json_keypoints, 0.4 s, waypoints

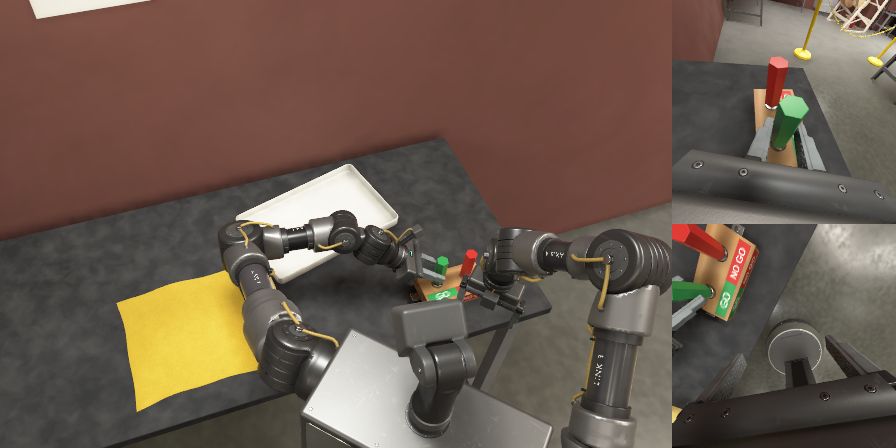R 457 -6 178, 0 0 -100, 0 -100 0, 110. L 565 140 90, 41 -73 -54, -87 -49 1, 30. Base. Camera -356 -37 1402, 55 28 -78, 48 -88 2
{"right": {"points": [457.2, -5.9, 297.7, 457.2, 59.0, 177.7, 457.2, -71.0, 177.8]}, "left": {"points": [514.8, 228.6, 154.3, 543.0, 128.1, 90.0, 586.3, 152.7, 89.7]}, "base": [0.0, 0.0, 0.000]}

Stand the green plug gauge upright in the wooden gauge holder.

{"right": {"points": [457.2, -5.7, 297.9, 457.1, 59.2, 177.9, 457.2, -70.8, 178.0]}, "left": {"points": [514.2, 228.2, 154.0, 529.3, 120.2, 89.8, 598.7, 159.7, 89.4]}, "base": [-0.3, 0.0, 0.000]}
